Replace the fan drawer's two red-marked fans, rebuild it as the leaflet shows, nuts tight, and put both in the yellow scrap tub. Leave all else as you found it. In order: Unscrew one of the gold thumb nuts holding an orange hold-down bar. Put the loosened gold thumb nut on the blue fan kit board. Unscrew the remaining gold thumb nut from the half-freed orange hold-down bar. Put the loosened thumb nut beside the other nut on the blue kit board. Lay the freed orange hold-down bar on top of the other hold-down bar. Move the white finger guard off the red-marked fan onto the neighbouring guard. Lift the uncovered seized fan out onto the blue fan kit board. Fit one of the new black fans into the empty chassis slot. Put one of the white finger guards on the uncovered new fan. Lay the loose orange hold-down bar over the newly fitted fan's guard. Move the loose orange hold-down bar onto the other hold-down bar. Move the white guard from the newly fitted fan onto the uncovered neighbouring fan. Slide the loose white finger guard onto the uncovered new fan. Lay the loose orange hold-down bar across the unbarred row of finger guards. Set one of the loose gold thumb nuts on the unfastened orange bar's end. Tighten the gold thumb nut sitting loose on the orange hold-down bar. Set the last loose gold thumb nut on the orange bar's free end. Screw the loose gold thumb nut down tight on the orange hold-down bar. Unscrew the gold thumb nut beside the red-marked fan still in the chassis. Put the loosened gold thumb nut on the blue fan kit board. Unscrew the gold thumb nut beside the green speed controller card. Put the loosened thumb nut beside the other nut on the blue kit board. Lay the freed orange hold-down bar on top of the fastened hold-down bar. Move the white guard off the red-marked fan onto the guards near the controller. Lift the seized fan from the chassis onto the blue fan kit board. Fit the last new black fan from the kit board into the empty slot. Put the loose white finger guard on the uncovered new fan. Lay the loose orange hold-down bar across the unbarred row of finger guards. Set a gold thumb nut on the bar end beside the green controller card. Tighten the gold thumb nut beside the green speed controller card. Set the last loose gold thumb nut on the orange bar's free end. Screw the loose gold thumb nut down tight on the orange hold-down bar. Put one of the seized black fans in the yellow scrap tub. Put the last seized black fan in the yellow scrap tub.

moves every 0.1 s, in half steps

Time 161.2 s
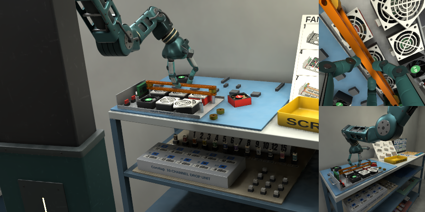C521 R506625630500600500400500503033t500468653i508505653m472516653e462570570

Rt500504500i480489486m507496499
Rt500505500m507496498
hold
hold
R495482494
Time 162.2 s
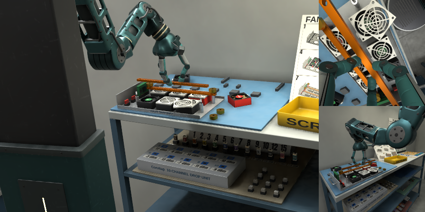C521 R497619616501600500400501504032t500468654i508505653m472516654e456577559

R469526451
R485534476500500500500
R496526495
hold
R501500502
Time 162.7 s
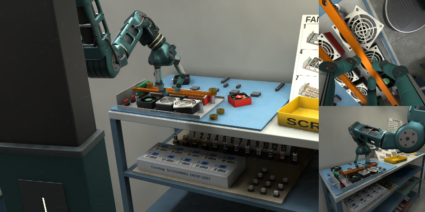C521 R494625611501600500400501504032t500468654i508505653m472516654e453580551

hold
hold
hold
R500500500503500498500
R497500500508500494500
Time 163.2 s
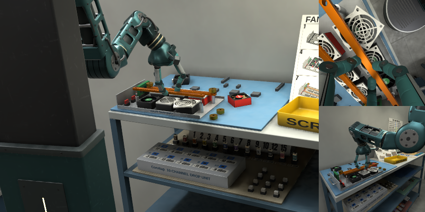C521 R494625611502600502400502504032t500468654i508505653m472516654e453580551

hold
hold
hold
hold
R503500500502502499500
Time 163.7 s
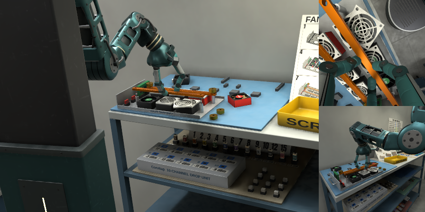C521 R494625611504600504400503504032t500468654i508505653m472516654e452580549

R503500500506502498500
R500502500
R500506500
R500508500
R500508500
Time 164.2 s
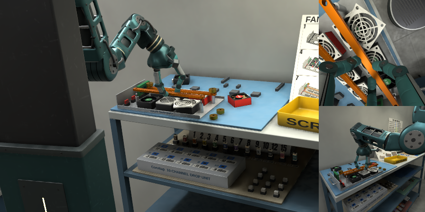C521 R494626611504600507400504505032t500468654i508505653m472516654e451581548

R500506500
R500504500
R500502500
hold
hold
R500492500500500497500
